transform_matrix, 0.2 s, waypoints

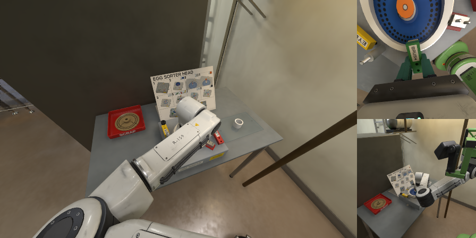R 723 -22 951, 0 0 -100, -73 -69 0, 27. Base. Camera 509 154 1443, 57 -35 -75, -52 -85 0
matrix: 0.687 -0.727 0.000 0.723 -0.727 -0.687 -0.005 -0.022 0.003 0.003 -1.000 0.951; gripper: 0.027
base: 0.000 0.000 0.000

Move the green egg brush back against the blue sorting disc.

matrix: 0.687 -0.727 0.000 0.723 -0.727 -0.687 -0.005 -0.022 0.004 0.004 -1.000 0.942; gripper: 0.000
base: -0.001 0.000 0.000
